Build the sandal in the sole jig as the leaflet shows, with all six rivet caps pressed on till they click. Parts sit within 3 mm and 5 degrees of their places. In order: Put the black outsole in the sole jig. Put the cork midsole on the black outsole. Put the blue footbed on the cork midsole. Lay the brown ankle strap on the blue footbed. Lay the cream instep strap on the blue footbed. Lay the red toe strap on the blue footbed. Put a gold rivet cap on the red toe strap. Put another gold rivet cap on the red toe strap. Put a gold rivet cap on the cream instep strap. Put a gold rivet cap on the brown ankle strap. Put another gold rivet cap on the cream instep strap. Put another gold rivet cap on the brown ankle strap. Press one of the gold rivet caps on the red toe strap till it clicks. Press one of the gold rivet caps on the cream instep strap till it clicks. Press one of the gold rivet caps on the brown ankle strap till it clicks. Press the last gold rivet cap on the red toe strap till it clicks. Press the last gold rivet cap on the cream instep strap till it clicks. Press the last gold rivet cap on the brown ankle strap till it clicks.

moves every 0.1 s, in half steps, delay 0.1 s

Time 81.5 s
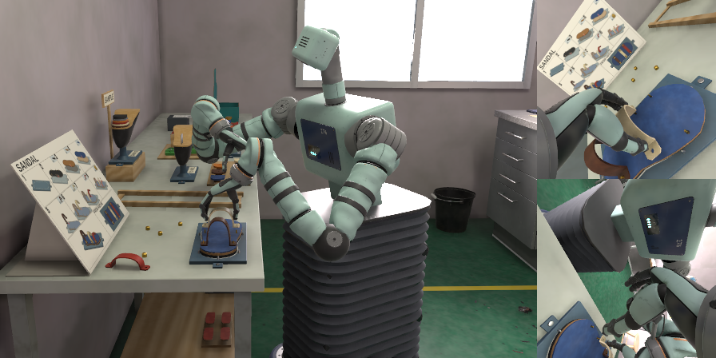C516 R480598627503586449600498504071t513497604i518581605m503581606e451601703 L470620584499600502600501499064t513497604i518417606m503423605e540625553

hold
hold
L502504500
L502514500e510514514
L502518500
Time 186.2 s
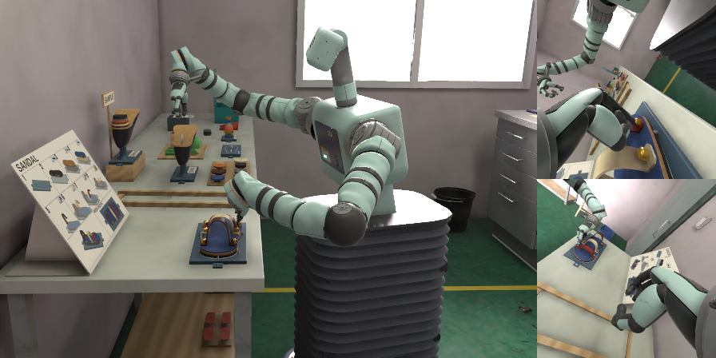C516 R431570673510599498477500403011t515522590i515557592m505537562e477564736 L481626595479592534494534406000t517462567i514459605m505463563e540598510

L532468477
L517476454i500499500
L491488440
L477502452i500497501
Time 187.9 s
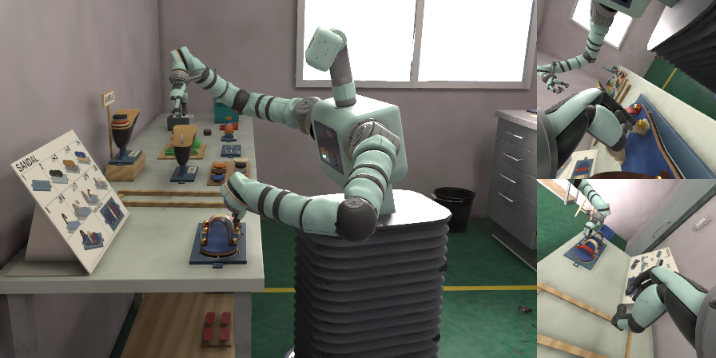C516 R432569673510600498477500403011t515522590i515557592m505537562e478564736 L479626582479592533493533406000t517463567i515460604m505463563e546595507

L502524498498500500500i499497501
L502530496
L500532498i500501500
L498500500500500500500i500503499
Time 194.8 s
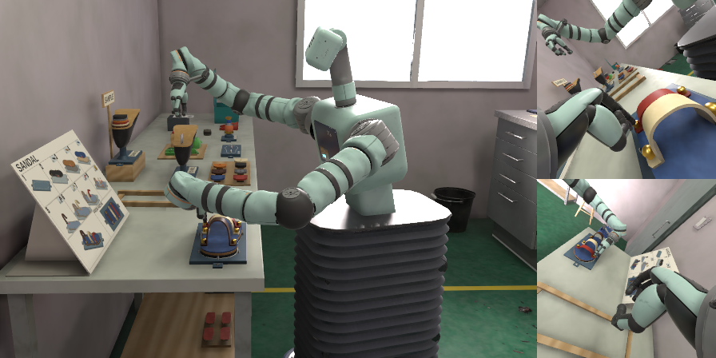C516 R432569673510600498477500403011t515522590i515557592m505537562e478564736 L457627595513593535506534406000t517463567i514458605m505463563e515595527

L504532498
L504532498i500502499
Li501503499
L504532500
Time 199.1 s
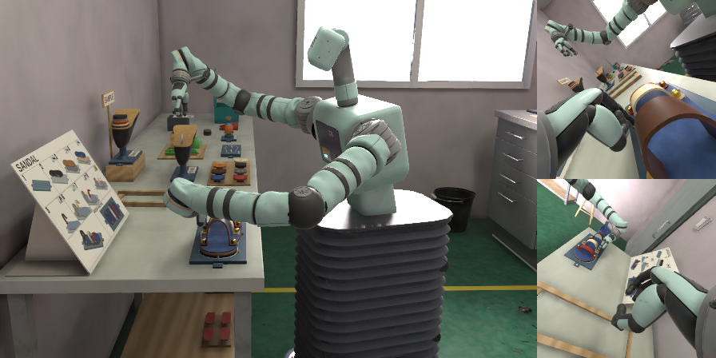C516 R432569673510600498477500403011t515522590i515557592m505537562e477565736 L458627581513593534506534406000t517463567i514459605m505463563e520593521

Li500499500
Li500499500
hold
Li500502499
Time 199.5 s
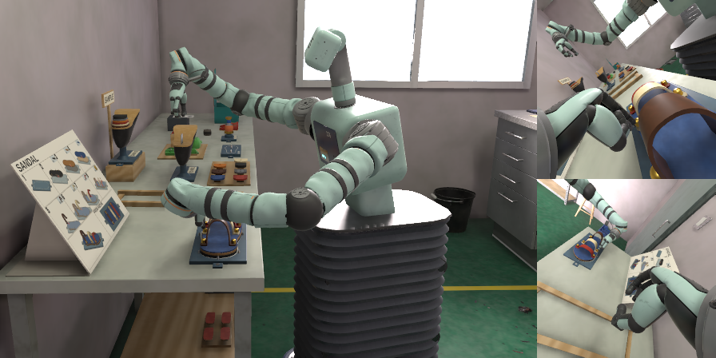C516 R432570673510600498477500403011t515522590i515557592m505537562e478564736 L458626581513593535506534406000t517463567i514458605m505463563e520593521

L502492500498500498500
L500476498496500498500i500501500
L492470478i500502500
L479482448e484492510
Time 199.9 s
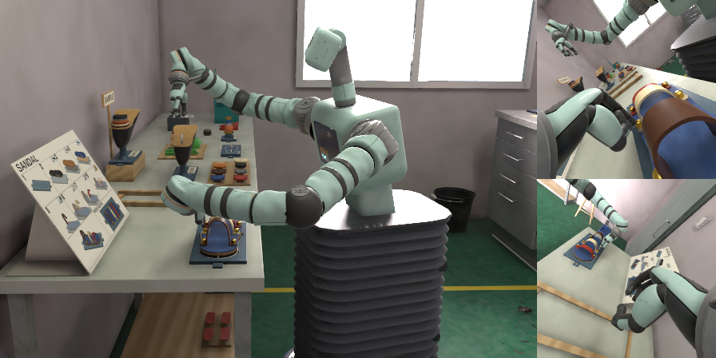C516 R431570673510600498477500403011t515522590i515557592m505537562e478564736 L457623580513593533507532406000t517463567i514459605m505463563e519590521

L489494430500502498500i500501500e496508508
L516496428i500499500e516514492
L531502441500500500500e528512481
L527510465
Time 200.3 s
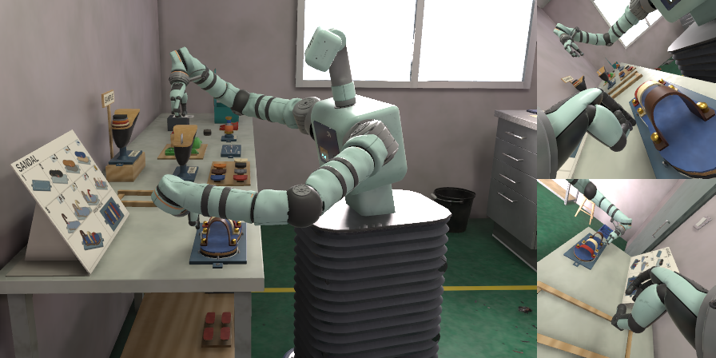C516 R431570673510599498477500403011t515522590i515557592m505537562e478564736 L457622566514593533506533406000t517463567i515461604m505463563e522592518

L518510486
L508504496i500499501
hold
hold
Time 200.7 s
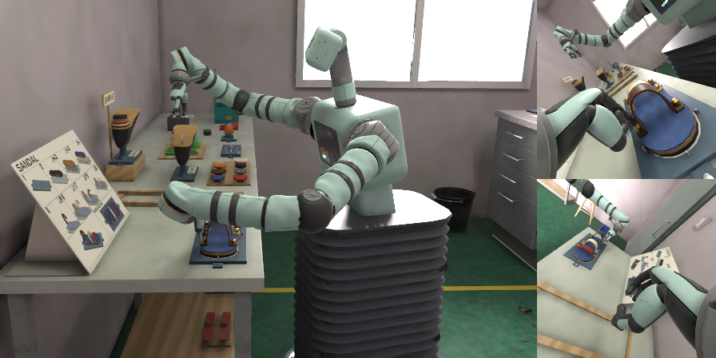C516 R432570673510600498477500403011t515522590i515557592m505537562e478564736 L460624563514593533506533406000t517463567i515461604m505463563e524593517

hold
hold
L502502500500500502500
L502508500
L502516498
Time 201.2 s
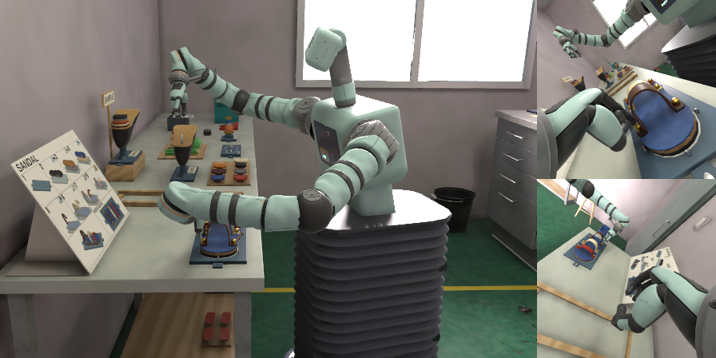C516 R432570673510600498477500403011t515522590i515557592m505537562e478564736 L460625563513593533506533406000t517463567i515460604m505463563e524594518

L502522498
L504526498
L504532498
L504534498i499500500
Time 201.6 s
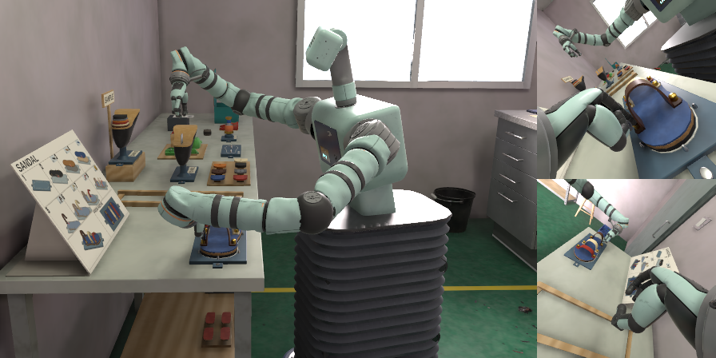C516 R432569673509600498477500403011t515522590i515557592m505537562e478564736 L460626562512593534506533406000t517463567i515460604m505463563e524595518

hold
hold
hold
L502518502
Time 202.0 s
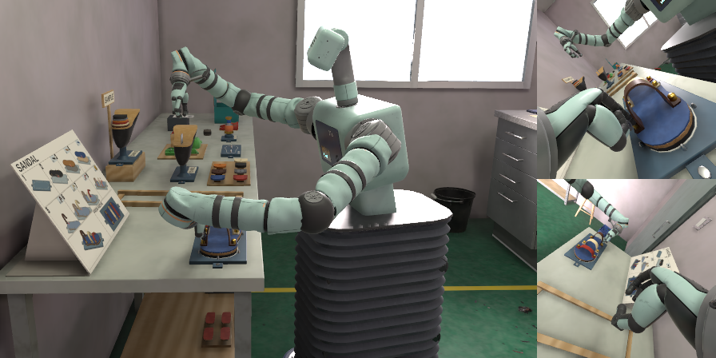C516 R432570673510600498477500403011t515522590i515557592m505537562e477565736 L460627562512593535506534406000t517463567i514460605m505463563e524595518

L502502502
L502488504
L502478504
L504478502
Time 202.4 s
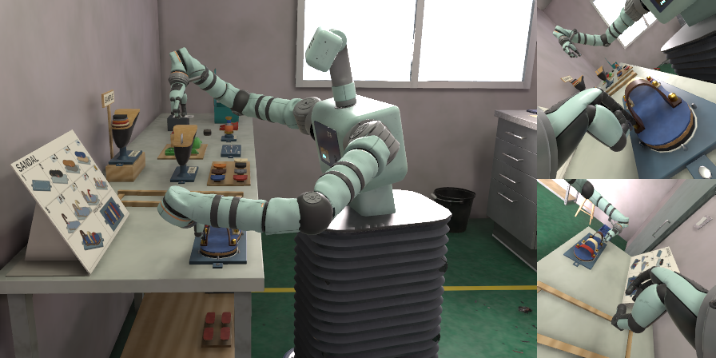C516 R431570673510599498477501403011t515522590i515557592m505537562e478564736 L459625562514593533506533406000t517463567i514460605m505463563e524594518

hold
hold
L502498500
hold
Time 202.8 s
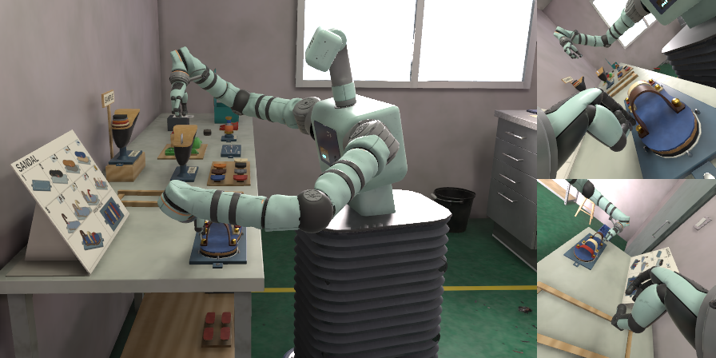C516 R432569673510600498477500403011t515522590i515557592m505537562e478564736 L460623562513593533506533406000t517463567i514460604m505463563e524593517

hold
hold
hold
hold
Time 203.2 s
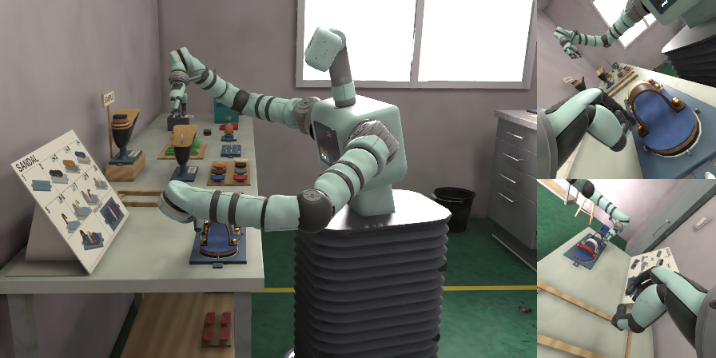C516 R432570673510600498477500403011t515522590i515557592m505537562e478564736 L459623562513593533506533406000t517463567i514460604m505463563e524593517

L502476502
L500454506500500502500
L494442520496500512500
L493440540494500518500
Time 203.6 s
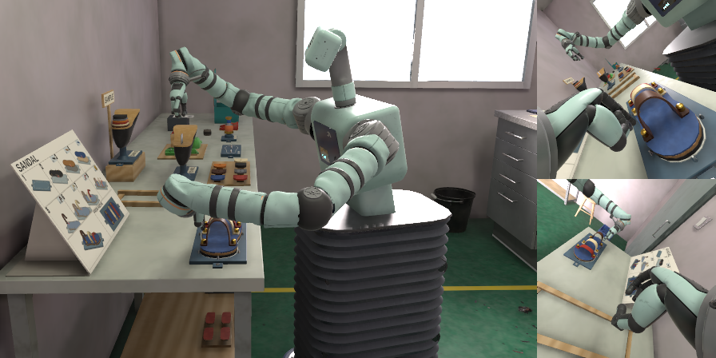C516 R432570673510600498477500403011t515522590i515557592m505537562e478564736 L459616564510594532505532405000t517463567i514460604m505463563e524590516

L515460564494502516500
L542484585496502514500
L556496591498500514500
L558500591498500512500
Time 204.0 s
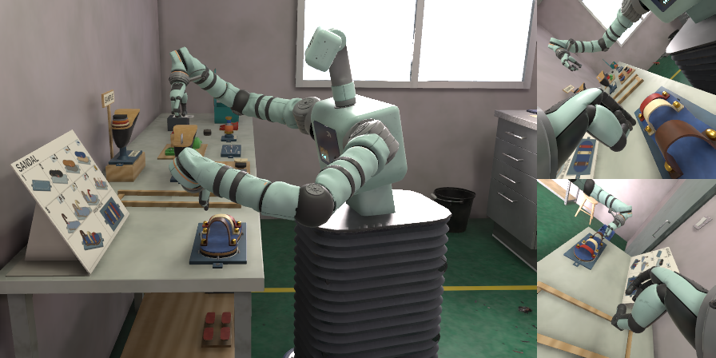C516 R432570673510599498477500403011t515522590i515557592m505537562e478564736 L463611579500596528501528404000t517463567i514460604m505463563e526591515

L558502593498500512500
L558508589498500512500
L560532571498502512500
L557558553498502514500
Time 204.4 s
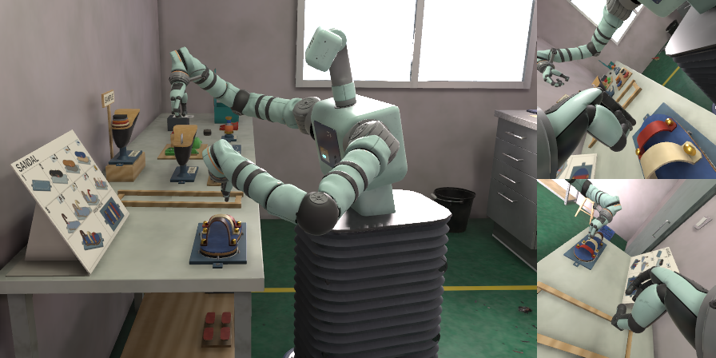C516 R432570673510599498477500403011t515522590i515557592m505537562e478564736 L475613598491596526499526403000t517463567i514460604m505463563e528596516

L545568531500500512500
L530564513500500508500
L518554504500500504500
L508540502
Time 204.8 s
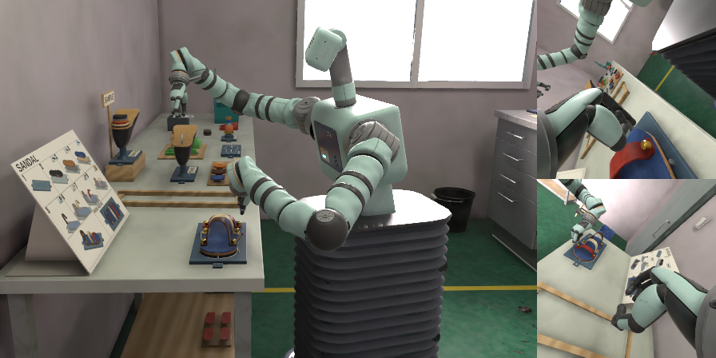C516 R432570673510600498477500403011t515522590i515557592m505537562e478564736 L483627604483595525496525403000t517463567i514460604m505463563e535607517

L502522500
L502506500
hold
hold
